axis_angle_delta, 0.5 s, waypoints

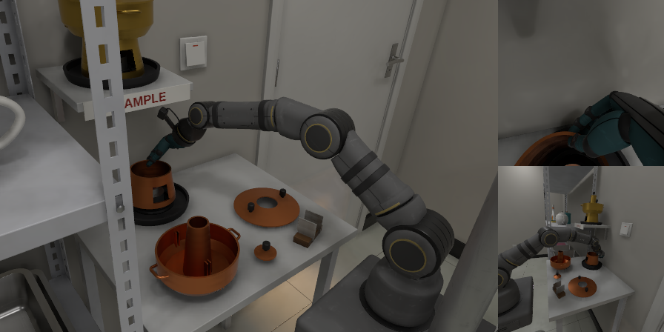R 706 159 899, 18 70 -69, 78 -53 -33, 0, tips 12 34 104, 18 43 104, 3 49 105. Base. Camera -100 656 1427, 59 -64 -49, -71 -70 7

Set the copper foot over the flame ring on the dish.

position: -0.1 -0.1 -1.6; rotation: -0.90 -0.43 0.01 1.7; thumb: 0.6 1.5 -0.6; index: -0.1 -0.7 -0.3; middle: 0.0 -0.7 -0.3
base: 0.0 0.0 0.0
